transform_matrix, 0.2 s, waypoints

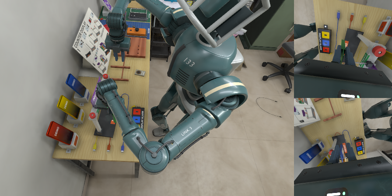R 359 -188 288, -1 1 -100, -94 34 1, 23. L 438 76 192, 0 2 -100, 94 -35 -1, 13. Base. Camera 409 456 906, -18 -51 -84, -97 24 6
right matrix: -0.344 -0.939 -0.010 0.359 -0.939 0.344 0.008 -0.188 -0.004 0.012 -1.000 0.288; gripper: 0.023
left matrix: 0.348 0.937 -0.003 0.438 0.937 -0.348 0.017 0.076 0.015 -0.009 -1.000 0.192; gripper: 0.013
base: 0.000 0.000 0.000

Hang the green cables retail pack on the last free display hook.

right matrix: -0.344 -0.939 -0.011 0.360 -0.939 0.343 0.007 -0.188 -0.003 0.013 -1.000 0.288
left matrix: 0.349 0.937 -0.004 0.445 0.937 -0.349 0.011 0.075 0.009 -0.007 -1.000 0.193; gripper: 0.012
